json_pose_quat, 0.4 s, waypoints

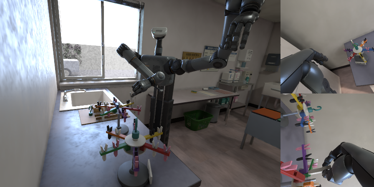R 479 126 275, 48 -57 -67, 88 31 36, 0, tips 16 38 123, 24 57 124, 6 45 63, -14 43 57. L 440 608 579, 0 0 -100, -100 0 0, 96, tips 17 13 122, 29 -106 123, 6 -107 125, -18 -107 121. Base. Camera 1104 706 535, -74 -62 -28, -65 75 6
{"right": {"position": [0.479, 0.126, 0.275], "rotation": [0.397, 0.582, 0.706, -0.073], "gripper": 0.000, "thumb": [0.016, 0.038, 0.123], "index": [0.024, 0.057, 0.124], "middle": [0.006, 0.045, 0.063], "ring": [-0.014, 0.043, 0.057]}, "left": {"position": [0.440, 0.608, 0.579], "rotation": [0.001, 0.708, -0.706, 0.000], "gripper": 0.096, "thumb": [0.017, 0.013, 0.122], "index": [0.029, -0.106, 0.123], "middle": [0.006, -0.107, 0.125], "ring": [-0.018, -0.107, 0.121]}, "base": [0.000, 0.000, 0.000]}

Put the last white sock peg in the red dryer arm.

{"right": {"position": [0.474, 0.135, 0.245], "rotation": [0.429, 0.577, 0.692, -0.067], "thumb": [0.020, 0.051, 0.118], "index": [0.023, 0.043, 0.118], "middle": [0.006, 0.045, 0.064], "ring": [-0.013, 0.043, 0.056]}, "left": {"position": [0.440, 0.606, 0.580]}}
